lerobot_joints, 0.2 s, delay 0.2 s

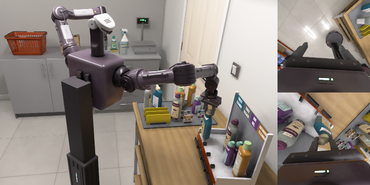R joints 6 112 -18 99 -63 16 110, 422 -547 258, 20 -3 -98, 16 99 1, 35. L joints -5 145 18 100 -84 55 115, 415 356 478, 0 0 -100, 0 -100 0, 110. Torso joints 924. Base. Camera -762 -888 959, 72 53 -45, 61 -80 3
{"right_j1.pos": 6.4, "right_j2.pos": 112.1, "right_j3.pos": -18.0, "right_j4.pos": 99.0, "right_j5.pos": -63.2, "right_j6.pos": 16.4, "right_j7.pos": 109.8, "right_grip.pos": 32, "left_j1.pos": -5.3, "left_j2.pos": 144.6, "left_j3.pos": 17.9, "left_j4.pos": 100.4, "left_j5.pos": -84.1, "left_j6.pos": 54.6, "left_j7.pos": 115.4, "left_grip.pos": 100, "t1.pos": 923.9, "forward.pos": 0.0, "left.pos": 0.0, "turn_left.pos": 0.0}

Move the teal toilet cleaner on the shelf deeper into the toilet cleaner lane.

{"right_j1.pos": 2.7, "right_j2.pos": 113.9, "right_j3.pos": -13.5, "right_j4.pos": 94.5, "right_j5.pos": -64.8, "right_j6.pos": 20.0, "right_j7.pos": 107.4, "right_grip.pos": 29, "left_j1.pos": -5.5, "left_j2.pos": 144.9, "left_j3.pos": 18.0, "left_j4.pos": 100.1, "left_j5.pos": -84.1, "left_j6.pos": 54.8, "left_j7.pos": 115.4, "left_grip.pos": 100, "t1.pos": 923.3, "forward.pos": 0.0, "left.pos": 0.0, "turn_left.pos": 0.0}
